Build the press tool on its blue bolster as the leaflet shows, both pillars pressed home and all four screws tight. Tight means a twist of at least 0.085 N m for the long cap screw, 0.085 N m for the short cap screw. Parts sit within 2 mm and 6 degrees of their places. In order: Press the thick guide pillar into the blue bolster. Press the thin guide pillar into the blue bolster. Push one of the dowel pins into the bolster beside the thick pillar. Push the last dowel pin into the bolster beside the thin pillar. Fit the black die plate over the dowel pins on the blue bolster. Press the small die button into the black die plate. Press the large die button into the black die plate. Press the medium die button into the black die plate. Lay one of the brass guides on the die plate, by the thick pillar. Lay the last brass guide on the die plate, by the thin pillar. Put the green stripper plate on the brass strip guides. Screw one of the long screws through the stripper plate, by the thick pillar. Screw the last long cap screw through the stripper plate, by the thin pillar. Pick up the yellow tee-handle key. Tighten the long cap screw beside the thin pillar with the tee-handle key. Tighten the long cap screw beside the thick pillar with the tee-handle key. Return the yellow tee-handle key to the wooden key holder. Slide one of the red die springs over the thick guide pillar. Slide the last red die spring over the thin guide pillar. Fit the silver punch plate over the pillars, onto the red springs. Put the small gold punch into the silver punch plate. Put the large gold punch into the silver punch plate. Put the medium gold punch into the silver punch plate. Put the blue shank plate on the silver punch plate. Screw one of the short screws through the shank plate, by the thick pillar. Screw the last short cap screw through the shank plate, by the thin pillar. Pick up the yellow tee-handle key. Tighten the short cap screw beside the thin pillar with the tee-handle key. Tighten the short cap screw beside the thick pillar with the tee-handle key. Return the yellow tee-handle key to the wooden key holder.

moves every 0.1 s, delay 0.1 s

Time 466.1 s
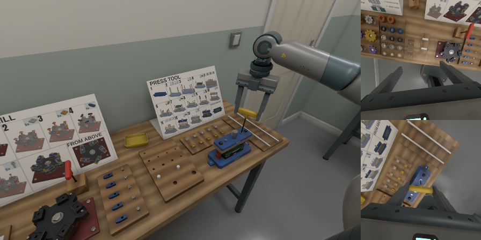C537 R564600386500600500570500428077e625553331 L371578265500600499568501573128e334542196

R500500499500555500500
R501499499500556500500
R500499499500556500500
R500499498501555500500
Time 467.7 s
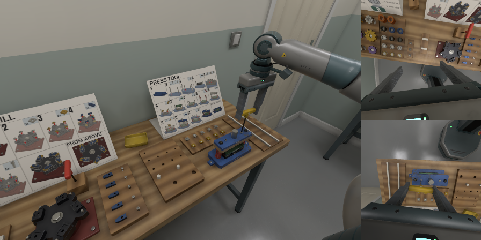C537 R563600386500600500406500466077e626551330 L371577265500600499568501573128e334542196

R500499499500527500500
R500499499500521500500
R500499499500516500500
R500499499500497500500
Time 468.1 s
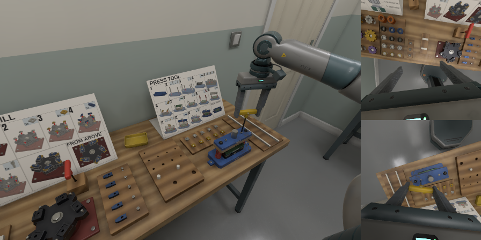C537 R563600386500600500400500492077e625551331 L371577265500600499568501573128e334542197

R500499499500493500500
hold
hold
hold
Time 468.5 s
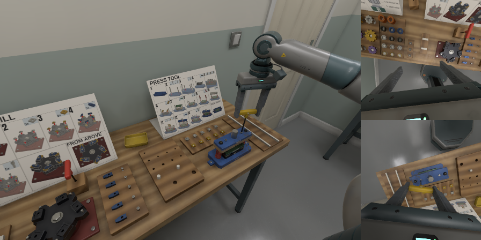C537 R563600386500600500401500486077e625552331 L371577265500600499568501573128e334542197

R500499499500504500500
R500499499500509500500
R500499499500513500500
R500499499500514500500
R500499499500500500500
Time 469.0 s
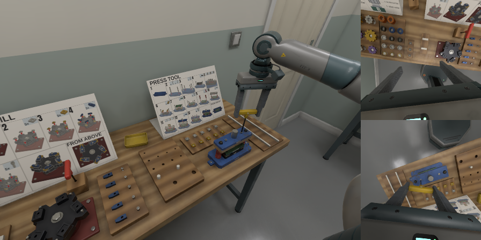C537 R563600386500600500400500497077e625552331 L371577265500600499568501573128e334542197

R500499499500496500500
hold
hold
hold
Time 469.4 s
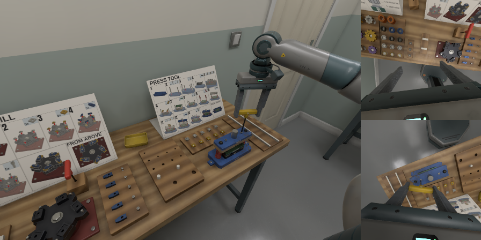C537 R563600386500600500400500495077e625552331 L371577265500600499568501573128e334542197

R500499499500499500500
R500498499500497500500
R500497499500495500500
R500492499
R501486499
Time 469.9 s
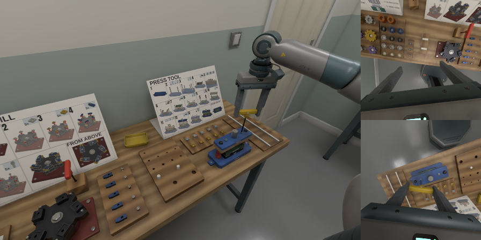C537 R563599386500600500400500491077e625552331 L371577265500600499568501573128e334542196

R501483499
R500482498500497500500
R496481496500481500500
R493480495500464500500
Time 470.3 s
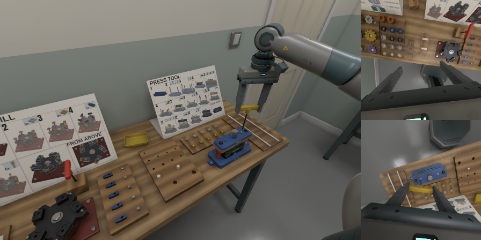C537 R563593386500600500401500483077e624550332 L371577265500600499568501573128e334542197

R491481494500452500500
R491483493500448500500e494494505
R490486493500446500500e494495505
R490489493500446500500e494496505
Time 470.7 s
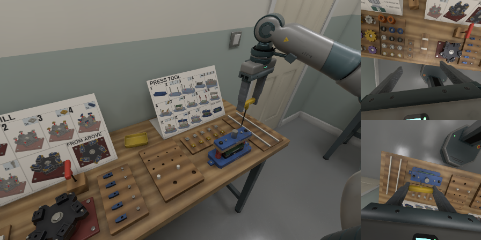C537 R560587384500600500430501428077e622548333 L371577265500600499568501573128e334542197

R490493493499446500500e493498506
R491496493499446500500e494498505
R490497493500446500500
R490498493500446501500
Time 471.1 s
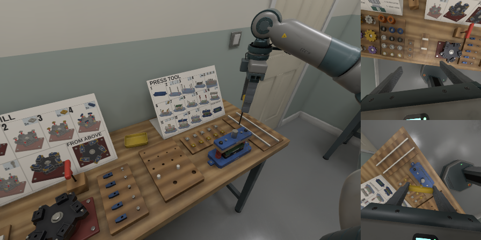C537 R556585382500600500491500400077e621547335 L371577265500600499568501573128e334542197

R490498493500445501500
R491499493500445500500
R490499493500446500500
R490499493500446500500e496495503
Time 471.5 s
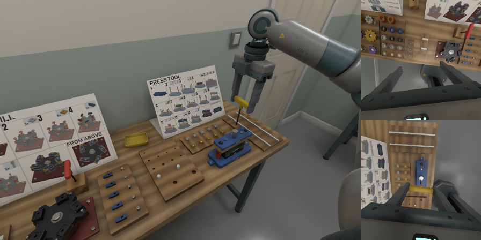C537 R552585380500600500557500418077e619548336 L371577265500600499568501573128e334542197

R490499494500446500500e495491503
R491499494500446500500e497494502
R491501493500446500500e495499504
R490501493500445500500e494501505
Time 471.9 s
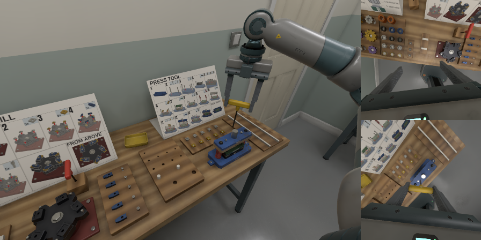C537 R549586378500600500596500472077e618546337 L371577265500600499568501573128e334542197

R490502493500445500500e494502505
R490503493500446500500e494502505
R490505493500448500500
R491508494500452500500
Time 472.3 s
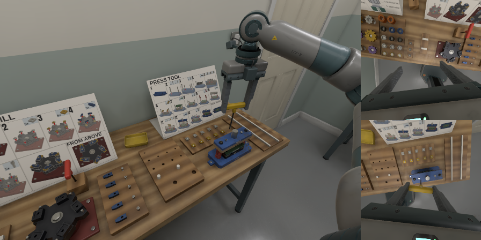C537 R545587375500600500592500539077e616547338 L371577265500600499568501573128e334542197

R495510495500467500500
R498511497
R500507499
R501504499
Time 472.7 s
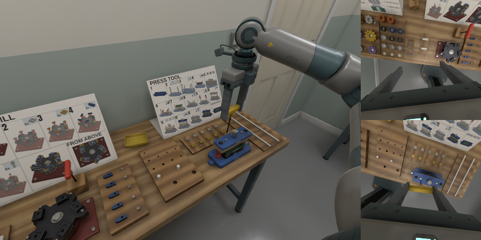C537 R543591374500600500577500564077e616549339 L371577265500600499568501573128e334542196

R501500499
hold
R500498499500499500500
hold
hold
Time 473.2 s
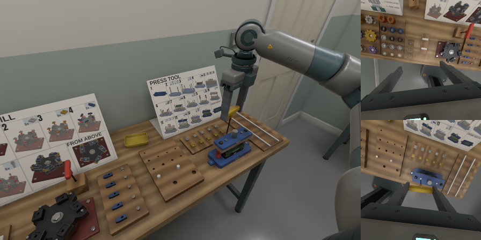C537 R543591374500600500577500564077e616549339 L371577265500600499568500573128e334542197

hold
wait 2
R502507498
R504515498
R504520498
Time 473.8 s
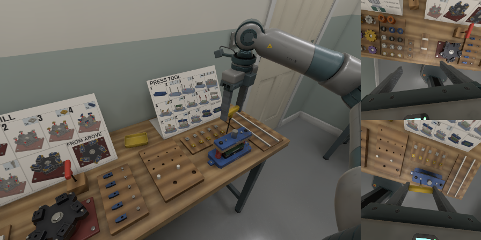C537 R544592374500600500576500564077e617550338 L371577265500600499568500573128e334542197

R502518498
R501513498
R500508499500503500500
R500505499500520500500
